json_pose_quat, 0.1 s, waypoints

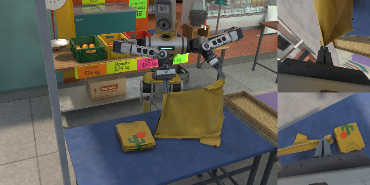R 548 -33 336, 47 10 -87, 18 -98 -2, 3. L 475 309 393, 49 55 -68, -87 25 -43, 3. Base. Camera 1948 -224 1091, -88 2 -48, 1 100 2
{"right": {"position": [0.548, -0.033, 0.336], "rotation": [0.031, -0.964, -0.086, -0.248], "gripper": 0.003}, "left": {"position": [0.475, 0.309, 0.393], "rotation": [0.401, -0.611, 0.682, 0.043], "gripper": 0.003}, "base": [0.000, 0.000, 0.000]}

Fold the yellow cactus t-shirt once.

{"right": {"position": [0.568, -0.024, 0.350], "rotation": [0.037, -0.956, -0.094, -0.276], "gripper": 0.000}, "left": {"position": [0.496, 0.308, 0.407], "rotation": [0.426, -0.612, 0.666, 0.030]}}
